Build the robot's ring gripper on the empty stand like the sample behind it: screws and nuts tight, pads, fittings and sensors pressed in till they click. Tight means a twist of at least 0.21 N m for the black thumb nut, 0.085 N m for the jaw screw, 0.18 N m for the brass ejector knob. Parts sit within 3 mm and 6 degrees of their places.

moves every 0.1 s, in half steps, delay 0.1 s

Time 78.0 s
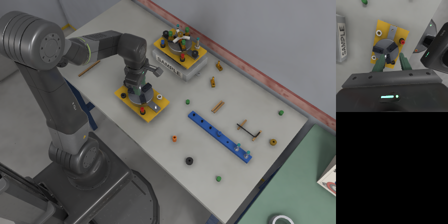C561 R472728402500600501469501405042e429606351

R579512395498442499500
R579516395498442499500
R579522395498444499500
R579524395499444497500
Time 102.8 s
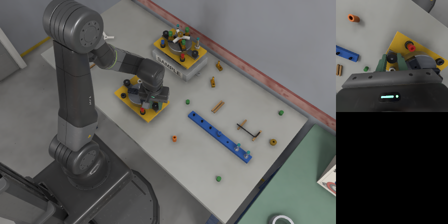C561 R484751397501600500404501529029e445613370

hold
hold
R501496498500500500510
hold
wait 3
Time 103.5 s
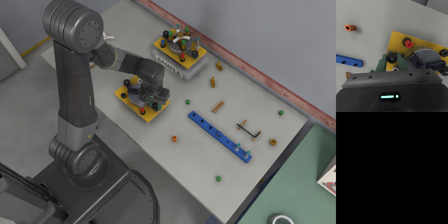C561 R484751397501600500408501539029e445613370

hold
R498500499499474502500
R498500499499430502500
R498500499500398500500
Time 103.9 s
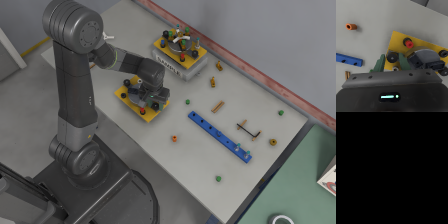C561 R484751397500600500405500532039e445613370

R499500497500388500500
R499498497500386500500
R500498500500386500500
R500500500500386500500
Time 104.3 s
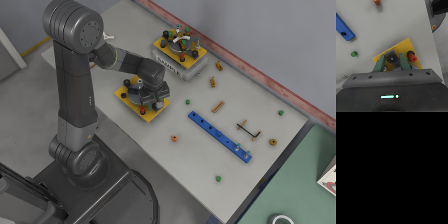C561 R484751397500600500411500455039e445613370

R498500499500386500500
R499500497500386500500
R499498497500386500500
R500498500499386502500
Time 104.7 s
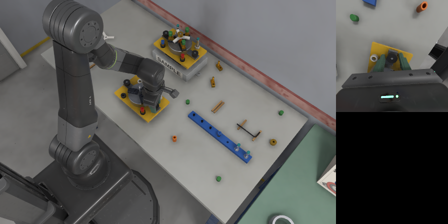C561 R484751397501600500474500403039e445613370

R500498500499386502500
R500500500500386500500
R499500497500386500500
R499500497500386500500
